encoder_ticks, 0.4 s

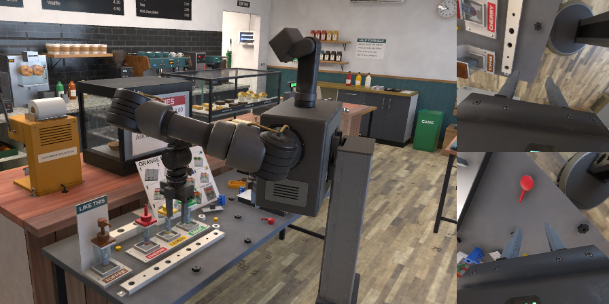R joints 80 70 -122 118 -53 -22 94, 322 -442 112, 0 0 -100, -62 79 0, 46. L joints 105 15 -116 122 -64 1 -88, 418 120 274, 0 0 -100, -98 21 0, 53. Torso joints 912. Base. Camera -165 1132 856, 36 -89 -29, -92 -38 3
2955,2841,657,3396,1445,1801,3122,46,3246,2218,728,3436,1321,2061,1044,53,912,0,0,2048

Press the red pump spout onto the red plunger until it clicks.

2822,2931,647,3358,1600,1769,3312,46,3245,2218,727,3435,1321,2062,1042,53,912,0,0,2048
